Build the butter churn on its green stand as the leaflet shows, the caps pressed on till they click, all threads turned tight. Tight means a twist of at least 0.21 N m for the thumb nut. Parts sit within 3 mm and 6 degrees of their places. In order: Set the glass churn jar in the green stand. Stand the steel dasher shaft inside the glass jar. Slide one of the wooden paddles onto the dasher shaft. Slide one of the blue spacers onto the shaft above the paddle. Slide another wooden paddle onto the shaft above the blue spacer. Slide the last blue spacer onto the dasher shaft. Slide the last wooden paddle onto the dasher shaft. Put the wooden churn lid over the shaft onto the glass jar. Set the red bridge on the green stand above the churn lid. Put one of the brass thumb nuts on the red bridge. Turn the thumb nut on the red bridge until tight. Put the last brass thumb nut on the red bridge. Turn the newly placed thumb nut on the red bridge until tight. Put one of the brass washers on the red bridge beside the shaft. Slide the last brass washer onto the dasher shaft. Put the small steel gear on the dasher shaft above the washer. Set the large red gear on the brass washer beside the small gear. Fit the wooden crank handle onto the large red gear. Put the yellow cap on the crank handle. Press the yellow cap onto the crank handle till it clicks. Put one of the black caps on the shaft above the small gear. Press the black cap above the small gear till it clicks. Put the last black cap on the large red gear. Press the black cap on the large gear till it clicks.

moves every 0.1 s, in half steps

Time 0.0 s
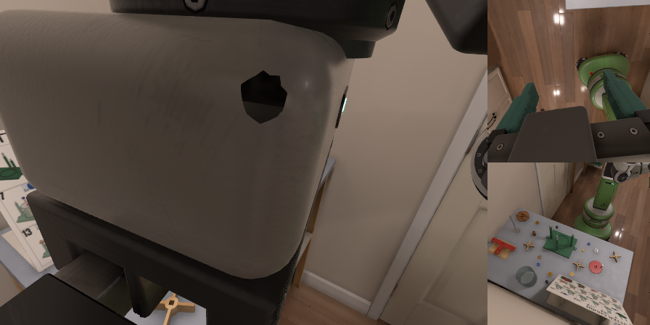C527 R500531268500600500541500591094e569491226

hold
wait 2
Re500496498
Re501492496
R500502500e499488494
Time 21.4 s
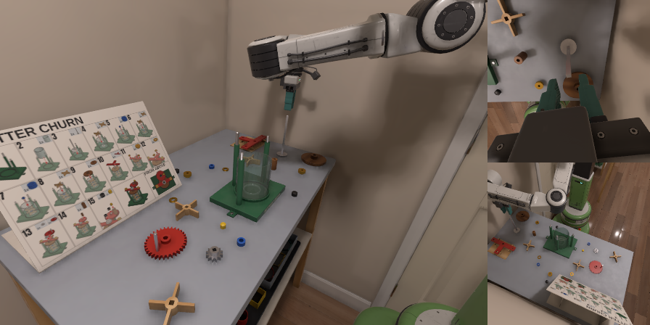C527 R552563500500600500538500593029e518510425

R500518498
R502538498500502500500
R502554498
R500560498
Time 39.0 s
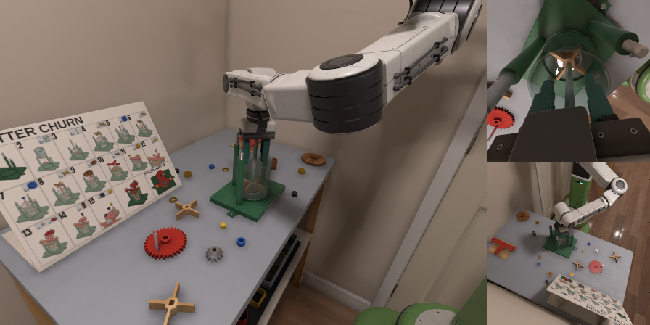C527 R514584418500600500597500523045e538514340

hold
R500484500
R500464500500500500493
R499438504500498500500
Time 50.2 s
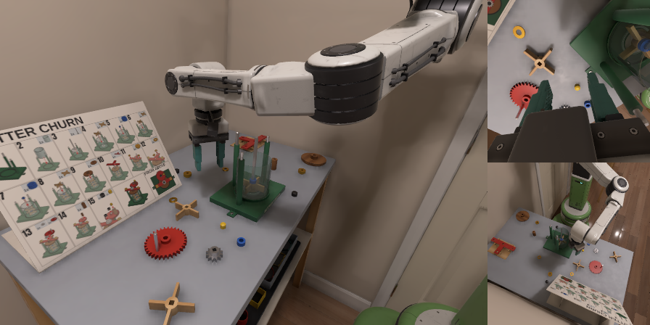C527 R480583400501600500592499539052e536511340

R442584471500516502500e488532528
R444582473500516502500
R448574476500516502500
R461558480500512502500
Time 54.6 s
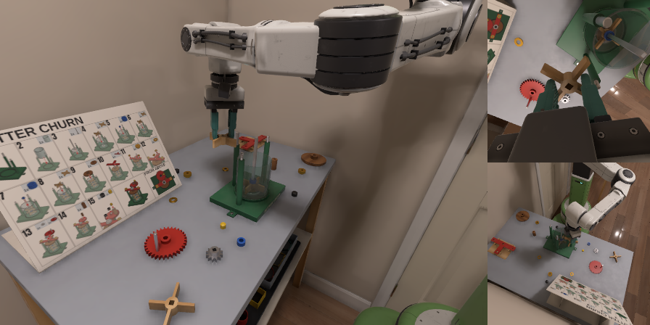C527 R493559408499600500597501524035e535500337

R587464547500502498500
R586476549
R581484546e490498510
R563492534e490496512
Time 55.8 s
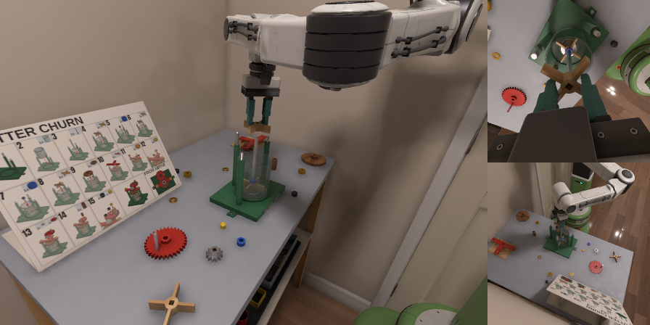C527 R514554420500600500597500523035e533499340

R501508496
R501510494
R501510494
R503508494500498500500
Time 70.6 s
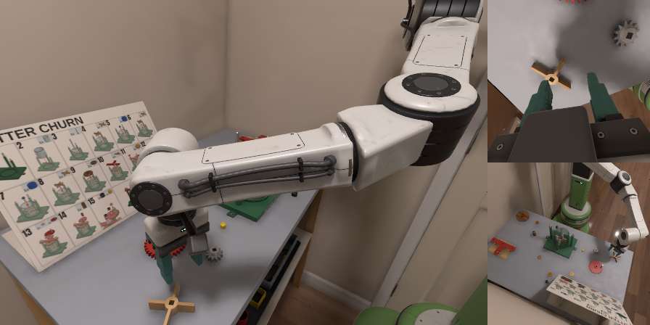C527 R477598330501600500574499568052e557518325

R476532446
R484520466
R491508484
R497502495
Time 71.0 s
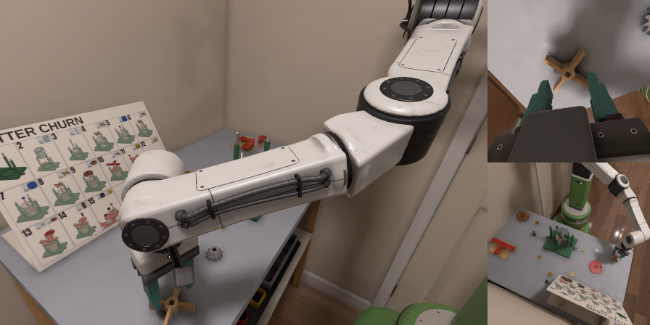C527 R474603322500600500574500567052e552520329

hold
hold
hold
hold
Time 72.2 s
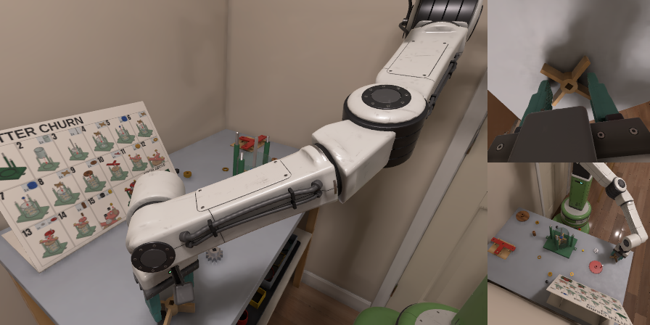C527 R474611322500600500574500567052e550523333

R500498500500498500460
R500500500500500500460
hold
hold
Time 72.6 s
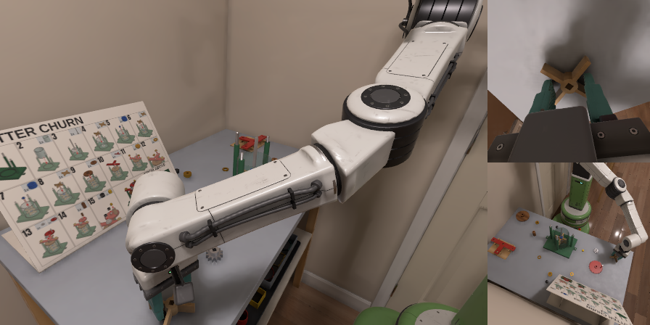C527 R473611322500600500574500567038e550523333

R502498500500500500460
R502498500500500500490
R500498500500500500490
R500500500500500500490
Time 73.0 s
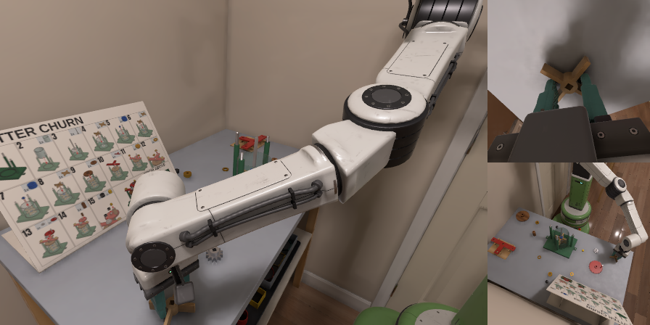C527 R474611322500600500574500567035e550523333

R500500500500500500490
hold
hold
hold
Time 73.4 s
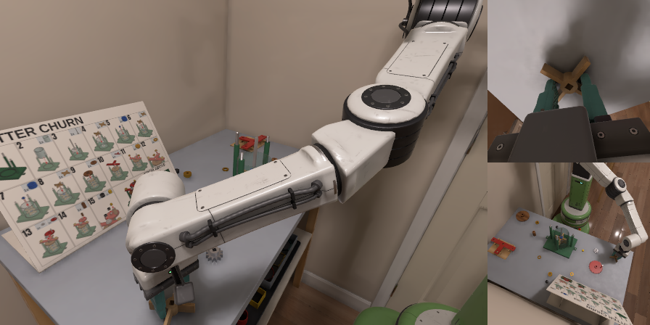C527 R474611322500600500574500567035e550523333

hold
R502480502
R504460509
R512442531500504500500
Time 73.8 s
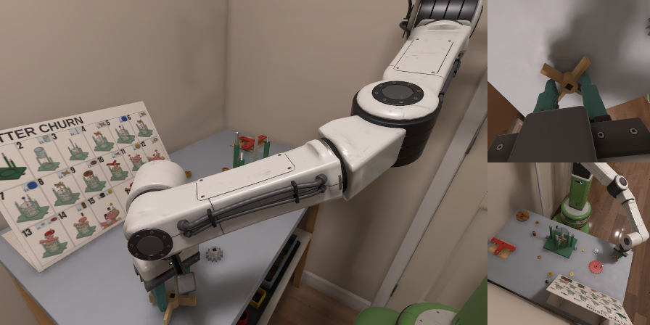C527 R474607323500600500574500567035e551521331

R524436555500510500500
R533434573500512500500
R535436582500512498500e530468469
R536438586500512498500e519468477
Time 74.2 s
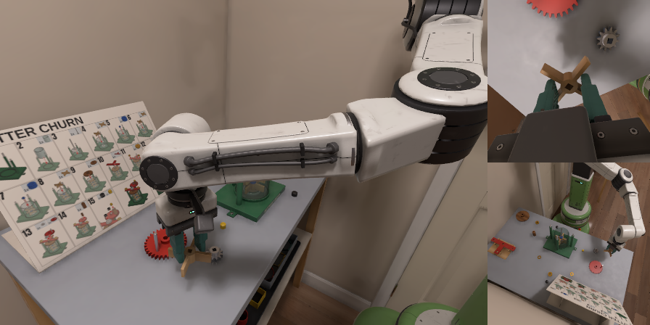C527 R480592339499600499580501561035e559516323

R536436586502512498500e512470482
R537436584502514498500
R536436586500514498500
R534436586500512498500
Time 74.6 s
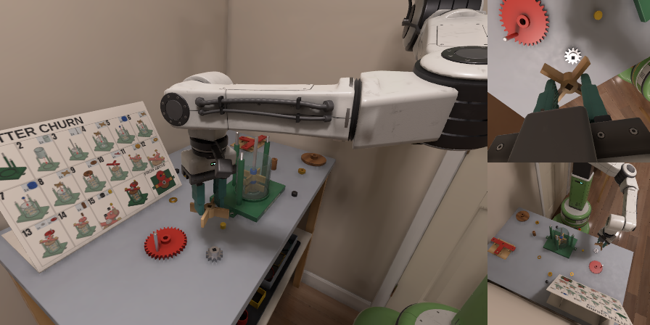C527 R488578357500600499585501553035e561510320

R534438586500512498500e488474500
R534438586500512500500e481468503
R536436586502514500500
R536440586502514498500
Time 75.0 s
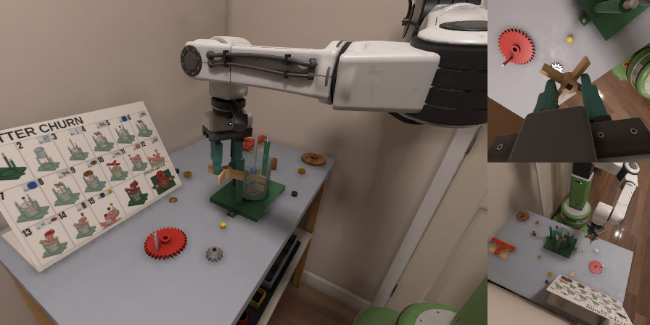C527 R496565376499600500590501544035e558504320

R538446589500512498500
R539456593500514500500e456480526
R540466597500516500500e451484531
R542476600500514500500e448492537
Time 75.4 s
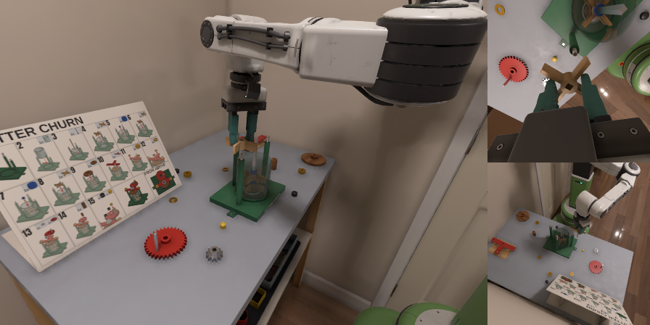C527 R504557396500600500594501535035e549500325

R542482600500514498500e445498544
R540488597500514498500e444502550
R538494591500514500500e445502555
R529498571502512500500e459502545
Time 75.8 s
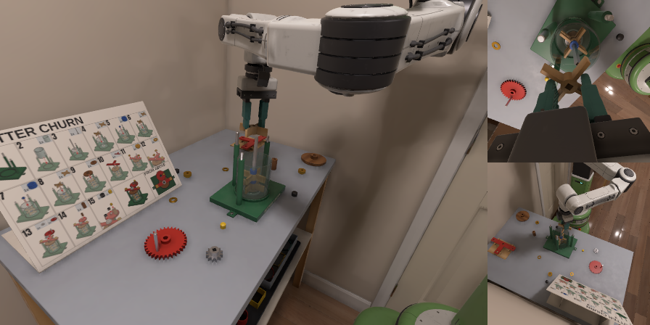C527 R512555416500600499597500525035e537500336

R520498547
R510498522500502500500
R505500507500502500500
R500500500
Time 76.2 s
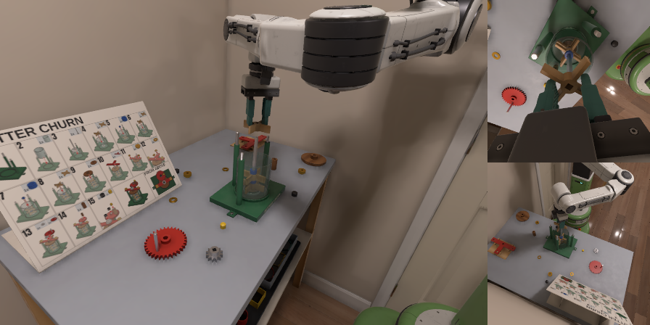C527 R514554420500600500597500523035e533500340

hold
hold
hold
R500502498
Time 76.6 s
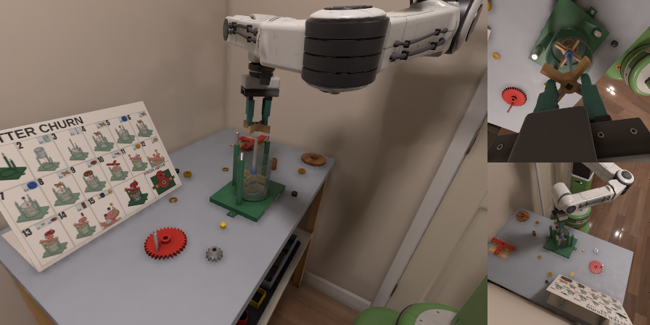C527 R514554420500600500597500523035e533500340

R503506496
R503508496500498500500
R501508496
R501510494
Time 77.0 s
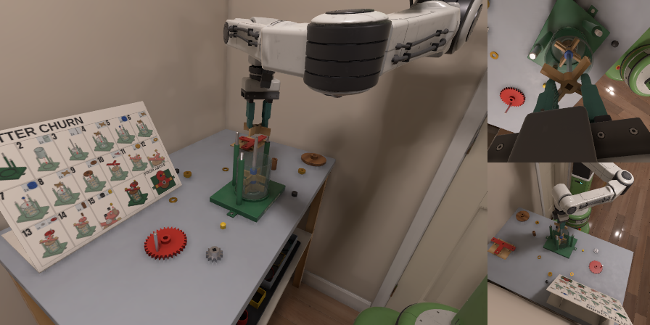C527 R514556419500600500597500524035e534501339

R501510494
R501510494500498500500
R501510496
R500510498
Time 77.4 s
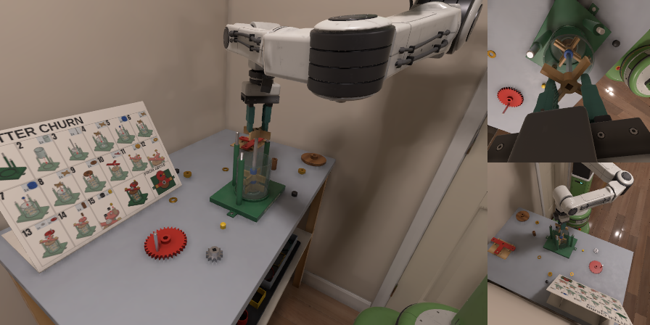C527 R514559418500600500597500525035e535502338

R502510500
R502510500
R500506500
R500502500
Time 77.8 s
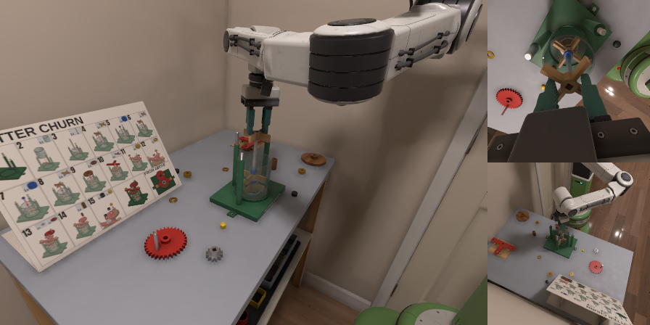C527 R514560418500600500597500525035e535504338

hold
hold
R500516500
R500534500
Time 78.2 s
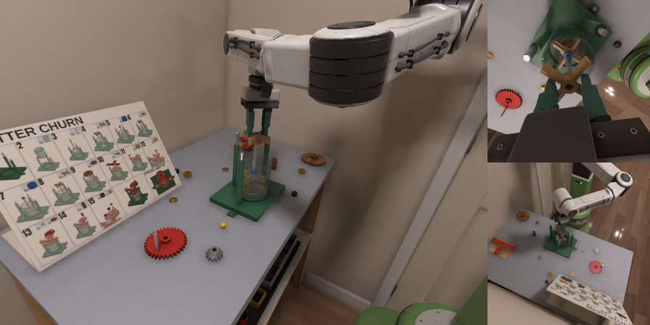C527 R514563418500600500597500525035e536504338

R500552500
R500564500
R500570500e509536504
R500568500e507530505
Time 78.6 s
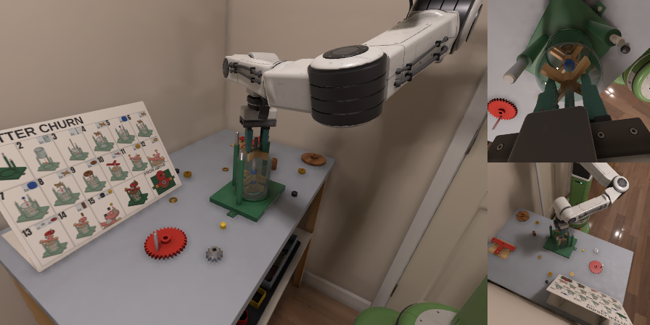C527 R514575418500600500597500525035e537512339

R500556500
R500540500500500500510
R502520500
hold
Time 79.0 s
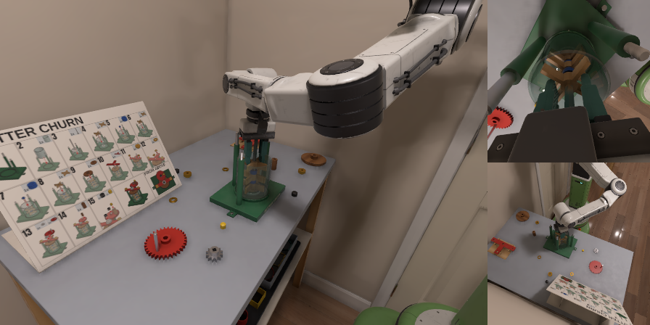C527 R514584418500600500597500524035e538516340

hold
hold
hold
hold
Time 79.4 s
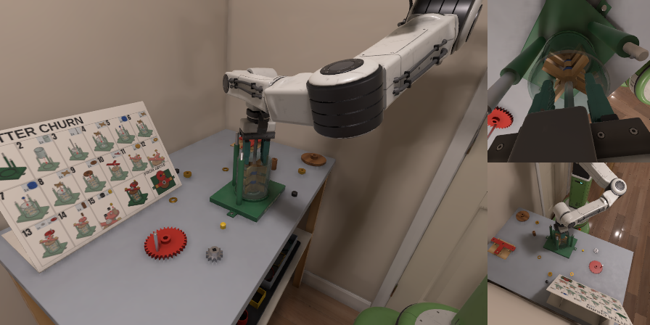C527 R515584418500600500597500524045e538516340

hold
R500482500
R500460500
R500432500
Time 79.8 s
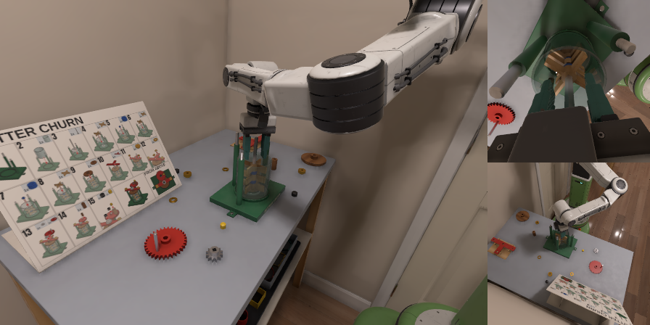C527 R514578418500600500597500524045e538514339

R502414500500500500503
R512408510500496500500e481450503
R526416525500492500500
R546446547500486500500
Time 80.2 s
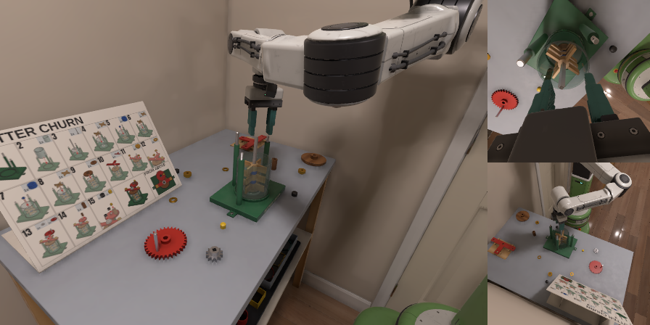C527 R517562421500600500596500527045e534505340

R565482565500480500500
R575508575500478500500
R576518573500476500500e461530578
R574528571500476500500e464532583
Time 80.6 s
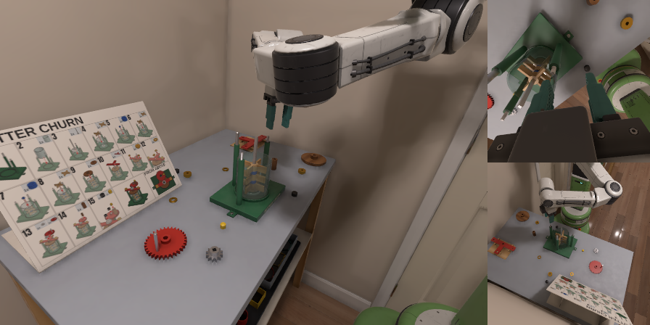C527 R534562438500600500590500544048e526509354

R572536571500478500500
R568542568500478500500
R567548566500478498500
R567552566500480498500
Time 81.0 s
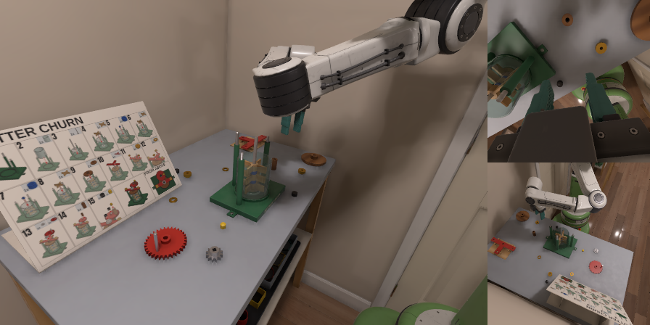C527 R548571452500600500581500558048e521519372

R567552566500480500500
R567552566502480500500
R565552565502478500500e516550587
R565552565500478500500
